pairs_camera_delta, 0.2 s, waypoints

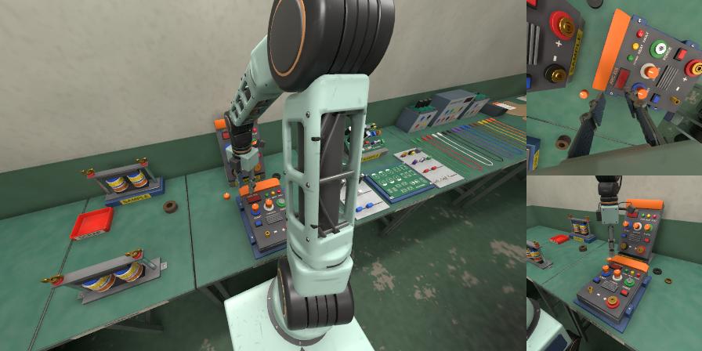R -69 40 702, 0 70 71, 83 40 -40, 42. Base. Camera 681, 0 -69 -72

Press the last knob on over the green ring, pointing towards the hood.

position x=-37 y=-6 z=+18 rotation rx=+0.0 ry=+6.6 rz=+6.8 | base forward=+0 left=+0 turn_left=+0.0
